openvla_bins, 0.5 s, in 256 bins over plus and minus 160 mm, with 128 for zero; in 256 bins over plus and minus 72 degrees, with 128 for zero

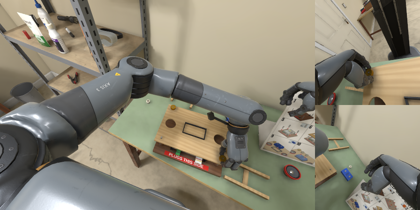R 450 7 478, 1 61 79, 8 -79 61, 30, tips 17 24 123, 26 70 124, 6 70 125, -13 40 67. L 260 207 551, 0 60 80, -5 -80 60, 18, tips 17 -29 123, 25 -66 125, 6 -61 123, -13 -42 56. Base. Camera 1493, 0 -60 -80

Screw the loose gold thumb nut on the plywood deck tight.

128 128 128 128 128 128 80 128 128 128 128 128 128 128 128 128 128 128 128 128 126 127 129 89 76 69 128 131 128 128 126 128 128 124 128 128 128 128 128 128 128
